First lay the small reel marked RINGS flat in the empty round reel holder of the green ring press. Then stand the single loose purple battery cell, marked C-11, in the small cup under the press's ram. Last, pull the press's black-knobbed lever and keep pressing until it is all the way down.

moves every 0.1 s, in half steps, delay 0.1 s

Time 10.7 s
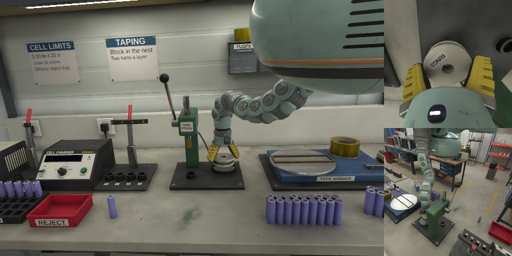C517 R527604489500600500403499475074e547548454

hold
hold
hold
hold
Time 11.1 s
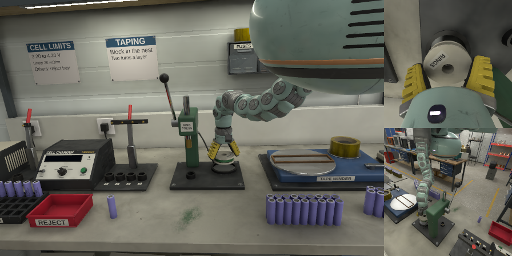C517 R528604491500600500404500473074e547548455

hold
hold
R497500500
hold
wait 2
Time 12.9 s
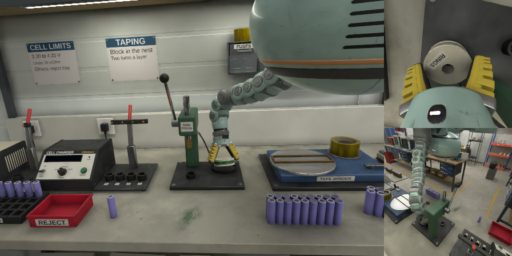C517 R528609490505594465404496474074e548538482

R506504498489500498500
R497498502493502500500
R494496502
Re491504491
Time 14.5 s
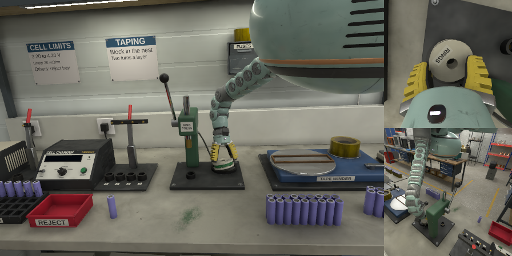C517 R529608491505591460404494474061e544534486

hold
R498510490499500498529
R494510492502500499500e500522483
R493508493506500498500e509536467
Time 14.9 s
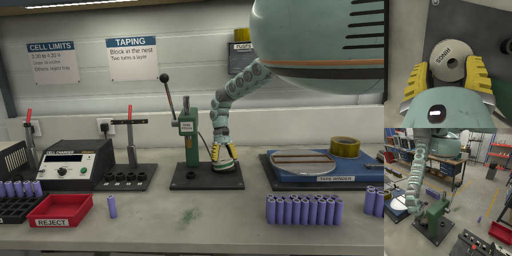C517 R529607492505591460404494474058e545536485

R494504487509500499500e513538459
R497498485510500500500
R500490490513500501500
R503486498518502502500
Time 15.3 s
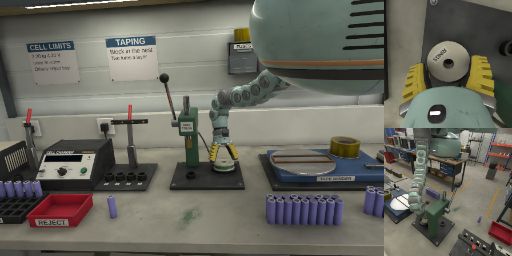C517 R528606490505594467404496473076e549544476

R499488498524502503500
R499490496528500502500e523524449
R499490496531500503500
R499488498531500503500
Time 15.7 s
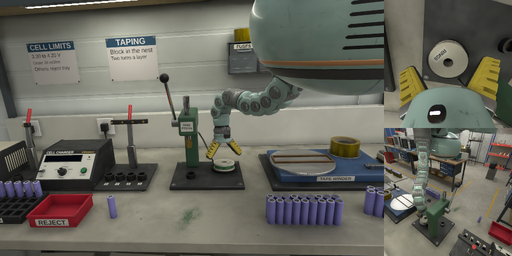C517 R528604489502599486404498473087e553548466

R499492496527500503500
R499494498521500502500
R500496500514502502500
hold
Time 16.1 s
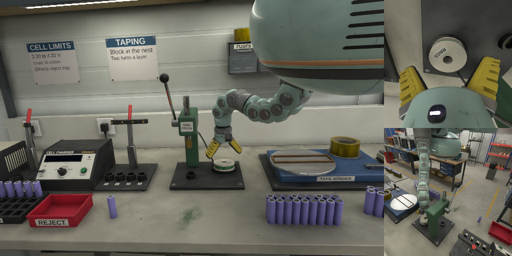C517 R528602489500600502404500473087e556551459

hold
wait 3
R503500500
hold
hold
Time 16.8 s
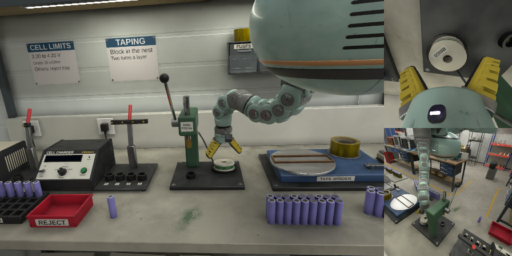C517 R528602489500600502404500474087e556551458

hold
R498522501495498503500
R498544501490498507500
R502548499489500505500
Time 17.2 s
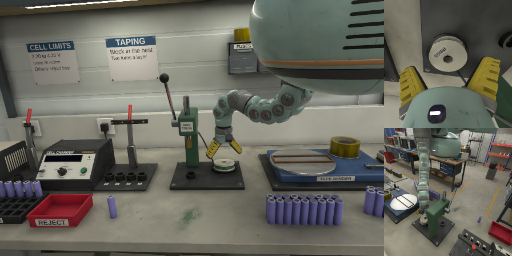C517 R528605489498600500404498473087e557552460

R500536500
R500518500
hold
R500500500
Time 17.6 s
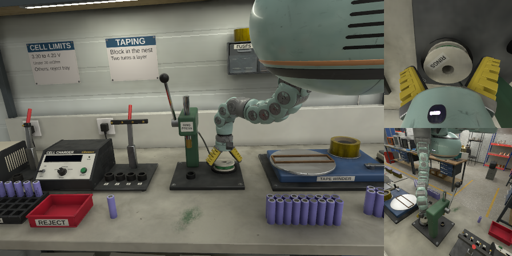C517 R528612489497600496404496473087e556553461

R500502500500500500460
R500502500500500500460
R500500500500500500460
R500500500500500500460
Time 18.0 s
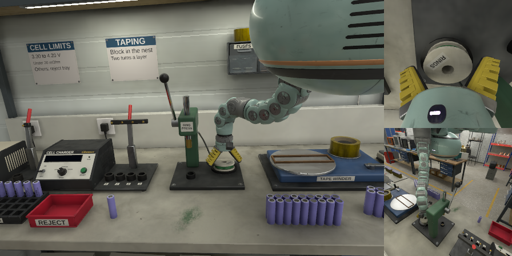C517 R528612489497600496404496473083e557553461

R500500500500500500460
R500500500500500500490
R500500500500500500490
R500500500500500500490
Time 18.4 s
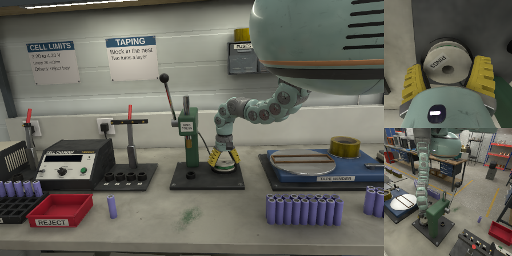C517 R528612489497600496404496473075e557553461

hold
hold
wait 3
R501494502509500499500
R501488504516500498500
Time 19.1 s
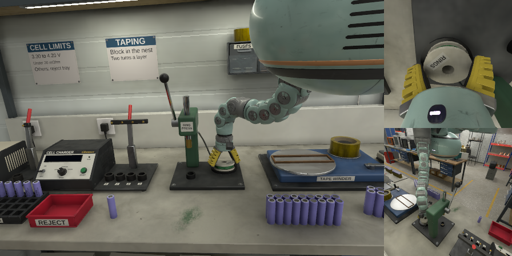C517 R528611489497600497404496473075e557553461

R499492506518500497500
R500500507514500500490
R502508503509500499460
R504514502503500498490
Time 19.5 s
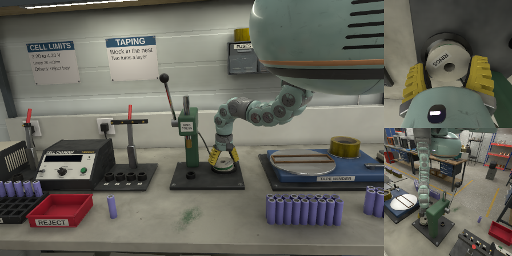C517 R528610491497600509404499473070e558554456

R503520500500500497490
R504524499500500497490
R504522499500500497490
R504518499501502494490
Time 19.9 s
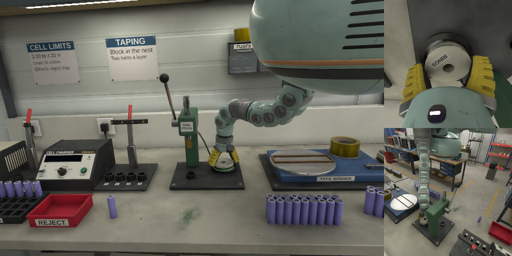C517 R528612491496600509404498472072e558555456

R504512499501502494490
hold
hold
hold
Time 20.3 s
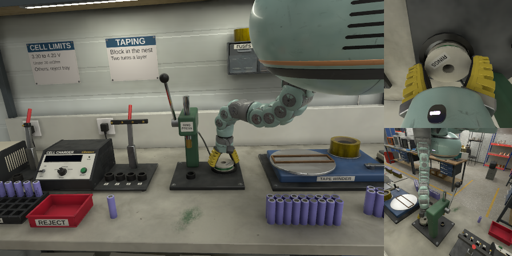C517 R528612491496599509404498473072e558555456

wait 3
R502508499
R502504499499500496515
hold
R500504500
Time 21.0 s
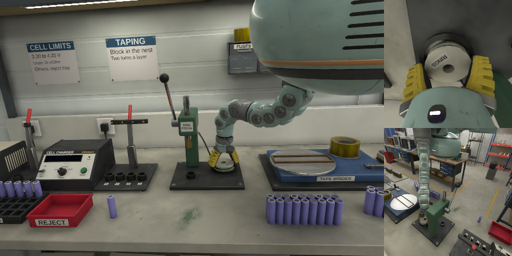C517 R528612491496600509404499473072e558555456

hold
hold
hold
R502498499
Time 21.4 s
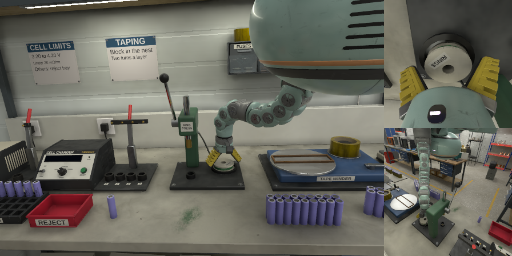C517 R528612491497600509404500473087e557555456

R500482500
R500466500
R501462502
R500466500
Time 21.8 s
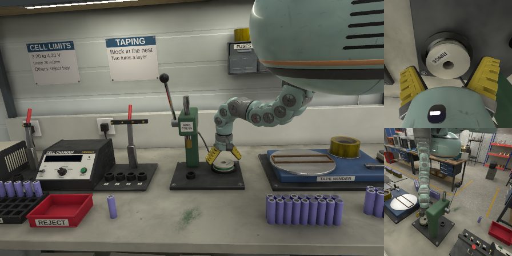C517 R528607491497600509404500473087e558553456

R500480500
R500492500
hold
hold
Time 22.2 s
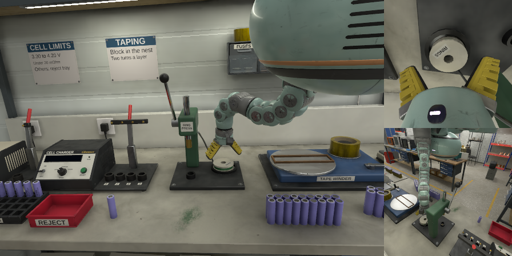C517 R528604491498600509404500473087e558552456

hold
hold
R490498485505494504500
R477496467509488509500
R463498438511482512500
